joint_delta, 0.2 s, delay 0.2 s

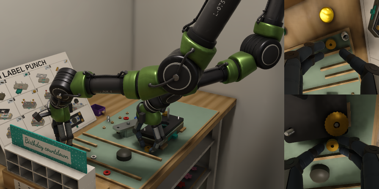R joints -54 8 74 -38 -64 -109, 401 115 31, 0 0 -100, -100 9 0, 27, tips 0 -23 145, 12 22 146, -12 22 146. L joints 12 18 64 29 -53 131, 622 294 57, -1 0 -100, 90 -43 -1, 28, tips 0 23 145, 12 -21 146, -12 -22 147. Torso joints 786. Base. Camera -110 1019 630, 48 -80 -37, -85 -52 2

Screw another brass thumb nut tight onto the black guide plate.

R500502489497509507498t500502500i500498500m500498500 Lt500499500i500500500m500500500 B500500500
